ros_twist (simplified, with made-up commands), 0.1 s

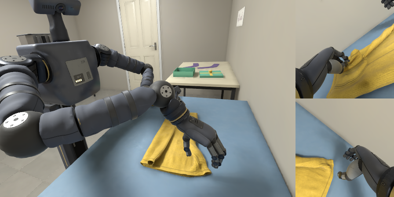R 682 -156 95, 3 0 -100, 100 0 3, 56, tips 15 12 124, 21 82 126, 4 82 126, -13 82 122, -28 85 109. L 562 152 44, 54 0 -84, -84 0 -54, 0, tips 19 -55 119, 28 -60 126, 4 -48 122, -13 -50 122, -28 -52 109. Base. Camera 690 -525 432, -38 84 -38, 92 38 -8

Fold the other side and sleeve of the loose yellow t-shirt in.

right_twist: {linear: {x: 0.000, y: 0.000, z: 0.000}, angular: {x: 0.00, y: 0.00, z: 0.00}}
right_gripper: {position: 0.056}
right_thumb: {thumb_x: 0.000, thumb_y: 0.000, thumb_z: 0.000}
right_index: {index_x: 0.000, index_y: 0.000, index_z: 0.000}
right_middle: {middle_x: 0.000, middle_y: 0.000, middle_z: 0.000}
right_ring: {ring_x: 0.000, ring_y: 0.000, ring_z: 0.000}
right_little: {little_x: 0.000, little_y: 0.000, little_z: 0.000}
left_twist: {linear: {x: 0.040, y: 0.001, z: 0.022}, angular: {x: 0.01, y: 0.12, z: 0.00}}
left_gripper: {position: 0.000}
left_thumb: {thumb_x: 0.000, thumb_y: 0.000, thumb_z: 0.000}
left_index: {index_x: 0.000, index_y: 0.000, index_z: 0.000}
left_middle: {middle_x: 0.000, middle_y: 0.000, middle_z: 0.000}
left_ring: {ring_x: 0.000, ring_y: 0.000, ring_z: 0.000}
left_little: {little_x: 0.000, little_y: 0.000, little_z: 0.000}
cmd_vel: {linear: {x: 0.000, y: 0.000}, angular: {z: 0.00}}
